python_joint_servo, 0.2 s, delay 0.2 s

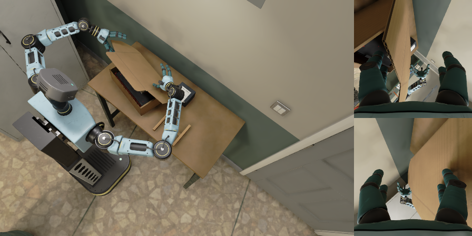R joints 92 65 -84 97 -51 48 -13, 567 -165 262, 38 78 -50, -66 -15 -73, 112, tips 19 -66 131, 19 66 131, -19 64 132, -19 -66 131. L joints 80 65 -70 99 -58 51 -8, 564 165 261, 39 -77 -50, 66 -14 73, 112, tips 19 66 131, 19 -66 131, -19 -66 131, -19 66 131. Torso joints 689. Base. Camera -48 -627 1486, 35 17 -92, 62 -77 10
right.servo_j([1.605, 1.140, -1.473, 1.701, -0.882, 0.838, -0.221])
right.gripper.move(0.112)
right.move_thumb(0.019, -0.066, 0.131)
right.move_index(0.019, 0.066, 0.131)
right.move_middle(-0.019, 0.064, 0.132)
right.move_ring(-0.019, -0.066, 0.131)
left.servo_j([1.394, 1.135, -1.215, 1.726, -1.017, 0.891, -0.136])
left.gripper.move(0.112)
left.move_thumb(0.019, 0.066, 0.131)
left.move_index(0.019, -0.066, 0.131)
left.move_middle(-0.019, -0.066, 0.131)
left.move_ring(-0.019, 0.066, 0.131)
torso.move(0.689)
base.move(0.000, 0.000, 0.000)

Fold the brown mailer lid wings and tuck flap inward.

right.servo_j([1.419, 1.283, -1.398, 1.871, -0.730, 0.693, -0.667])
right.move_middle(-0.019, 0.072, 0.129)
left.servo_j([1.186, 1.273, -1.133, 1.892, -0.847, 0.719, -0.581])
left.gripper.move(0.111)
